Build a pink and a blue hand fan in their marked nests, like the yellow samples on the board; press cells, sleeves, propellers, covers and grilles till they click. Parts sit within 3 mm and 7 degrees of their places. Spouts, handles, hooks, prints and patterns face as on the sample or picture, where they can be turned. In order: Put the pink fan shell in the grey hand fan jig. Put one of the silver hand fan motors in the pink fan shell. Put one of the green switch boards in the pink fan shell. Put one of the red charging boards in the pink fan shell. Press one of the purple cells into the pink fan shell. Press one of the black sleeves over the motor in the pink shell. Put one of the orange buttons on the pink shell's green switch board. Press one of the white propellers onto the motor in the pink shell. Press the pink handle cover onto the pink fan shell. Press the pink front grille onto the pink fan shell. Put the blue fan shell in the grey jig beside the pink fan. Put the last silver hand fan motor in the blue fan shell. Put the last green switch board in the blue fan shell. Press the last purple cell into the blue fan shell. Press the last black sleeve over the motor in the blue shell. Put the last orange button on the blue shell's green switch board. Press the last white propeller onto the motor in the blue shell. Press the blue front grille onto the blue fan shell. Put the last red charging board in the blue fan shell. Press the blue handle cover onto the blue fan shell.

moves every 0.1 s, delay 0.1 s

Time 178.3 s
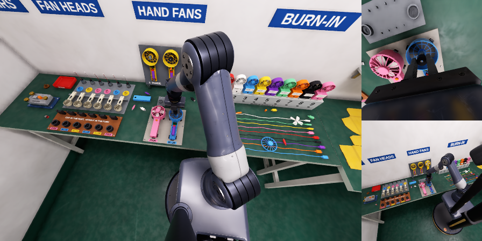C560 R490673362500600500599500488025e513548315

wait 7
R501500500
R501502500
R501504500
R501504499
R501504499
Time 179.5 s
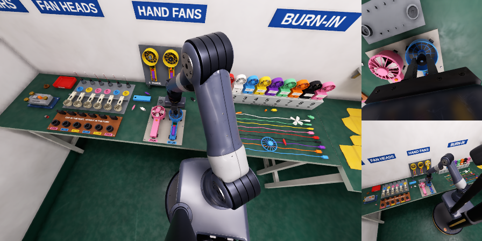C560 R491675362500600500599500488025e513549316

R501504499
R501504500
R501504500
R501504499
R501504499
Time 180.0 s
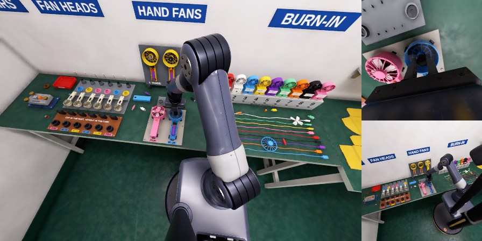C560 R491677363500600500599500488025e512551317

R501504499
R501504499
R501504499
R501504499
R501504500
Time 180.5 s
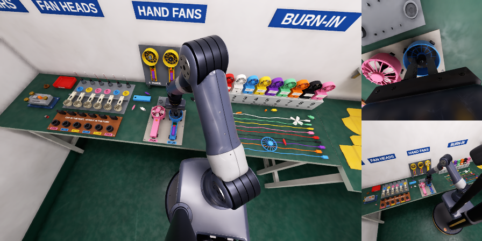C560 R491680363500600500599500488025e512552318

hold
hold
R501507499500500500492
R501510499
R501512499
R501513499
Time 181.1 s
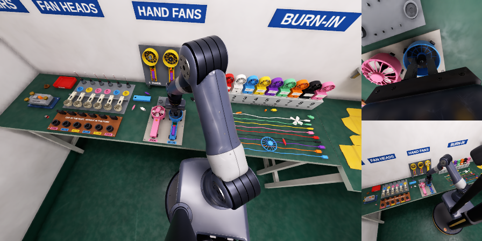C560 R491680363500600500599500488025e511552319

R501513499
hold
hold
R501508499
R501505499
R501502499
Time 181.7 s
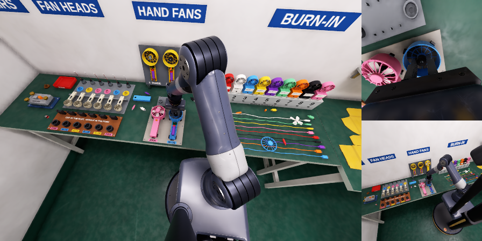C560 R491680363500600500599500488025e511553319

R501499499500500500510
R501499499500500500507
hold
hold
R501498500
R501492500
